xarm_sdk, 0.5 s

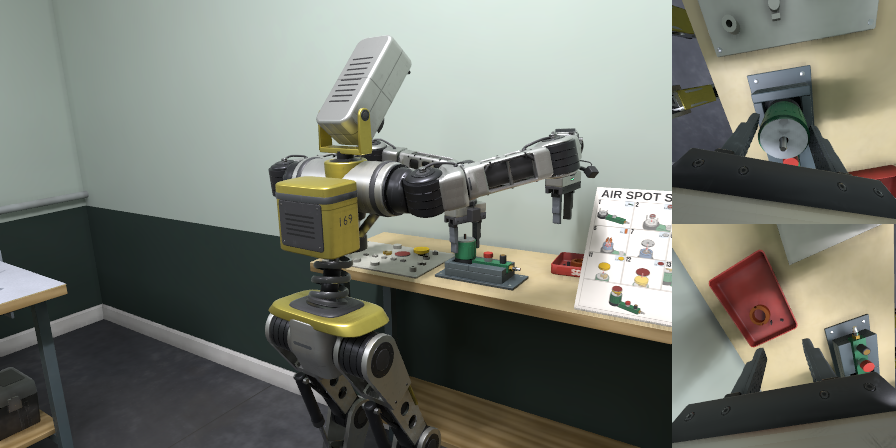R 544 -328 152, 0 0 -100, -100 8 0, 50. L 385 -122 81, 0 0 -100, 95 -32 0, 67. Base. Camera -975 -908 536, 71 67 -23, 67 -74 -6
right.set_servo_cartesian([544.1, -328.0, 152.4, 179.9, 0.1, -94.4])
right.set_gripper_position(390)
left.set_servo_cartesian([385.1, -121.7, 80.6, -179.8, -0.2, 71.3])
left.set_gripper_position(514)
base.move(0.0, 0.0, 0.0)

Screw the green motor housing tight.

right.set_servo_cartesian([544.3, -327.5, 153.4, 180.0, 0.1, -94.3])
left.set_servo_cartesian([385.1, -121.7, 80.5, -179.9, -0.2, 82.6])
left.set_gripper_position(368)
base.move(0.2, 0.1, 0.0)
